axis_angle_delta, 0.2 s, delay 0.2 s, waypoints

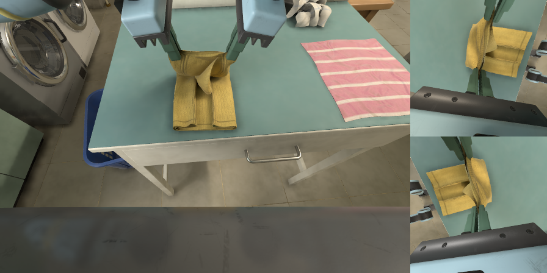R 529 -55 920, 23 21 -95, 97 0 23, 5. L 529 60 920, 23 -18 -96, -97 1 -24, 5. Base. Head 0 62. Camera 225 0 1131, 47 0 -88, 0 -100 0

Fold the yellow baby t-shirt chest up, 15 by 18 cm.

right position: -4.1 -0.1 -3.3; rotation: 0.00 -1.00 0.00 6.7; gripper: 0.7
left position: -4.2 0.0 -3.3; rotation: 0.00 -1.00 0.00 2.0; gripper: 0.7
